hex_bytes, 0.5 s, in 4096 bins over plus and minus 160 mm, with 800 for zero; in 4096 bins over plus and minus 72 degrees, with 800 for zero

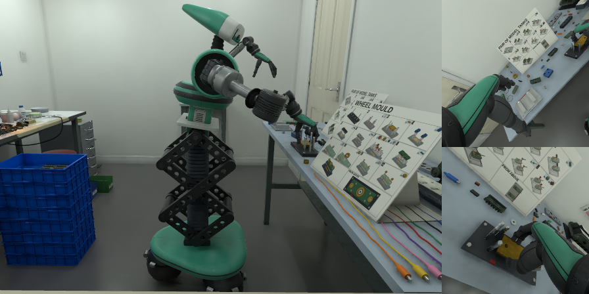R 397 320 1311, 1 100 -2, 100 -1 0, 38, tips 16 20 124, 24 72 125, 7 72 125, -10 43 56, -22 42 51. L 255 38 1771, 1 100 0, -97 1 25, 96, tips 15 12 123, 21 -106 124, 4 -106 125, -13 -107 122, -28 -104 102. Base. Camera 1164, 0 26 97, 100 -2 0

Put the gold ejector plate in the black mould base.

8037F7851800800800C27800800800800800800800800800800800800800800800800800800800800800000800800800800800800800800800800800800800800800800800800
